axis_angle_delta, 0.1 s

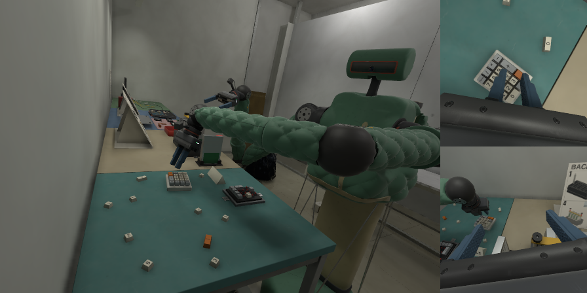R 563 -468 295, 93 13 -35, 18 -98 12, 110. L 817 -251 81, 42 9 -90, 19 -98 0, 26. Base. Camera 1094 442 391, -54 -80 -28, -84 51 15

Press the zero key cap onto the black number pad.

right position: 0.0 -0.1 -0.1; rotation: 0.22 -0.82 0.53 0.1
left position: 5.0 -3.4 -0.8; rotation: 0.04 -0.19 0.98 3.8
